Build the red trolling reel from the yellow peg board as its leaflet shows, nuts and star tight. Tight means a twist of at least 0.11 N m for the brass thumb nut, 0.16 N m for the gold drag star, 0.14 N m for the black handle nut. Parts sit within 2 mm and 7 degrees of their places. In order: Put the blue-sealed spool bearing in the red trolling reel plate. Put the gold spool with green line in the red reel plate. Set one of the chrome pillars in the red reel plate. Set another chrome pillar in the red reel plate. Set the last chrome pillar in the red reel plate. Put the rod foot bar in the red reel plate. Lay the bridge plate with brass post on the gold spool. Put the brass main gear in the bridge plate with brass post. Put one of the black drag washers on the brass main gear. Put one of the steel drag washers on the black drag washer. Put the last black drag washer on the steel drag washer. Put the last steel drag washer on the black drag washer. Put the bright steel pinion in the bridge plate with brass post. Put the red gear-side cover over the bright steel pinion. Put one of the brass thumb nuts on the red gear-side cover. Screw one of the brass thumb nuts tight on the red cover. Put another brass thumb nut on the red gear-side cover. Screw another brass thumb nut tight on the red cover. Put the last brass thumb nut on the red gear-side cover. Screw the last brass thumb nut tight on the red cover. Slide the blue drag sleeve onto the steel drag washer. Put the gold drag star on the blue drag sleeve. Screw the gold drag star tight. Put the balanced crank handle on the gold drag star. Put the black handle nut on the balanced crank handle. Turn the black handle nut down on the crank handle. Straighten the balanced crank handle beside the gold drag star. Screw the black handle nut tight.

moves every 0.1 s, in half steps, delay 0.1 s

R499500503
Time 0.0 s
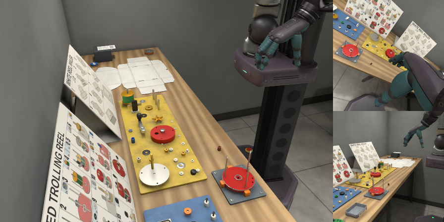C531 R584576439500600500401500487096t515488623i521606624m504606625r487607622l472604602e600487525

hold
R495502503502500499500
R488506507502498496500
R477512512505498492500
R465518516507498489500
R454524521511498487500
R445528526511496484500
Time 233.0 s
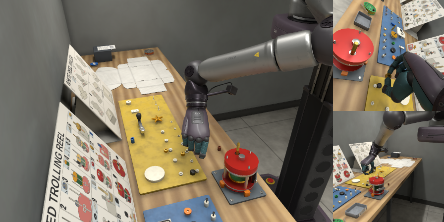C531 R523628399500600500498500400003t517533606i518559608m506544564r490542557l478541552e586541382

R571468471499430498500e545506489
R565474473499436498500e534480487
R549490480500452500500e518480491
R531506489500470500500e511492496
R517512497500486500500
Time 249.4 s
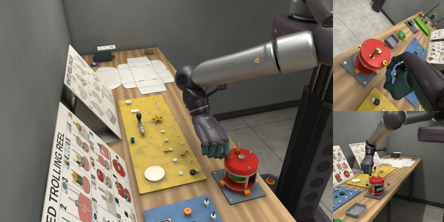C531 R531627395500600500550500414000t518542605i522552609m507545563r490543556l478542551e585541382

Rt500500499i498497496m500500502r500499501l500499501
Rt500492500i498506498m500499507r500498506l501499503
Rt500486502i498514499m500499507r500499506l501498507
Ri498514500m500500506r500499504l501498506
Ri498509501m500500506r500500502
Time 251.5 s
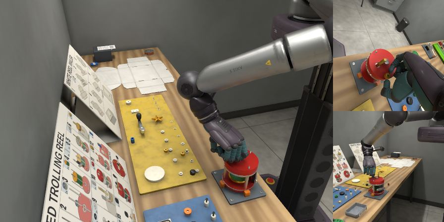C531 R539627392500600500582500442012t518528606i518566608m507544575r490540566l479539560e589537380

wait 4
R502500503
hold
hold
Rt500505500i501495500
hold
Ri500495500
R503498501t500502500i500495500
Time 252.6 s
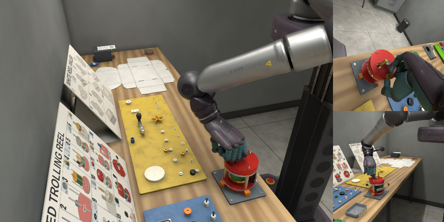C531 R539627392500600500582500443006t518531607i518562608m507544575r490540566l479539560e589537380

Rt500497500i500495500
Rt500498499i500499499
Rt501508495i502493495m500500498r500500498l500500498
Rt502518491i503485490m500500497r500500497l501500497
Rt503522487i505480486m500500497
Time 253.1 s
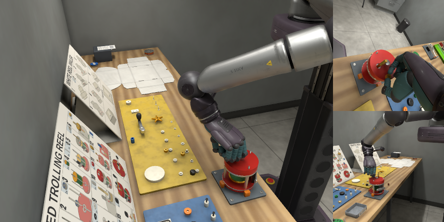C531 R540627392500600500582500443004t518532605i519558607m507544574r490540565l478539559e589537380

R502498503i504480486m500500497r500500497l501501497
Rt502523486i504478484m500500497r500500497
Rt503523486m500500497r500500497l500500498
Rm500500497r500500497l500500498
Ri505477483m500500497l500500498
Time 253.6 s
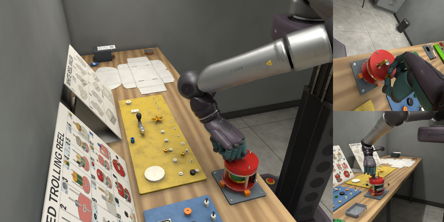C531 R539627392500600500582500443002t518534606i519558608m507544569r491540560l479540555e589537380

Rm500500497r500501497l500501498
hold
R502500503500502500500m500500497l500501498
R501500502500514500500r499501499
R501500502500528500500
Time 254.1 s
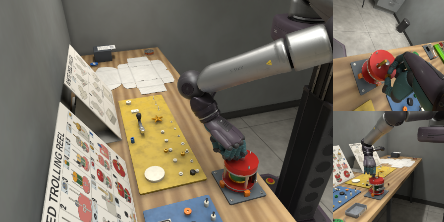C531 R540627392500600500582500442003t517534607i518558608m507544564r491541557l479541552e589537380

R501500502500540500500m500501499r499501499l500501499
R501500502500544500500
R501500502500546500500
R501500502500546500500r500502499
R501502502498546501500e505486497
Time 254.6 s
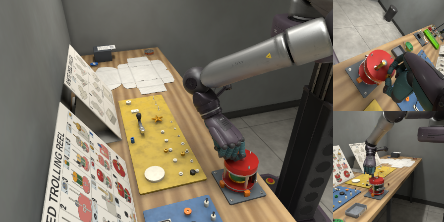C531 R540627392500600500563500422003t515534607i519558608m507545563r490542556l478542551e588533380

R500502500498546501500
R498500501500546500500
R498500501500546500500
R499500503500546500500
R499500503500546500500
